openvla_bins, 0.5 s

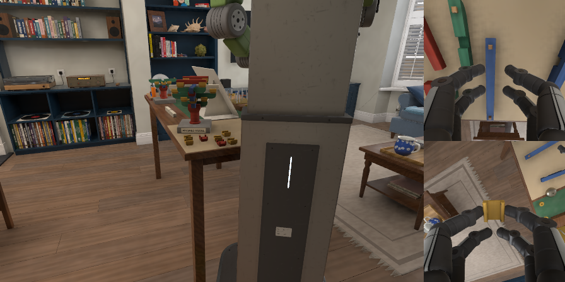R 669 -489 1263, 1 94 33, -99 -2 10, 26, tips 18 -21 146, 18 21 146, -18 11 144, -18 -11 143. L 377 -141 1221, 0 95 33, -35 -31 88, 28, tips 18 22 146, 18 -21 147, -18 -21 147, -18 22 147. Base. Camera 1158, -1 -94 -33

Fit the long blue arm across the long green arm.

128 128 128 128 128 128 22 128 128 128 128 128 128 128 128 128 128 128 128 136 136 126 128 132 129 55 128 128 128 128 128 128 128 128 128 128 128 128 128 128 128
